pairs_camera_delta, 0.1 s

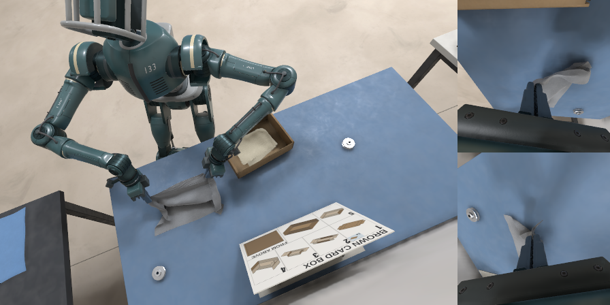R -323 187 955, 24 70 67, -31 -60 74, 2. L -84 88 968, -33 55 77, 26 84 -49, 3. Base. Camera 1776, -11 -42 -90

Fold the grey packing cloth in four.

R: position x=-5 y=-10 z=+18 rotation rx=+0.1 ry=-0.1 rz=+0.0 grip=+2 | L: position x=-6 y=-9 z=+18 rotation rx=+2.5 ry=+2.0 rz=-0.8 grip=+2 | base forward=+0 left=+0 turn_left=+0.0
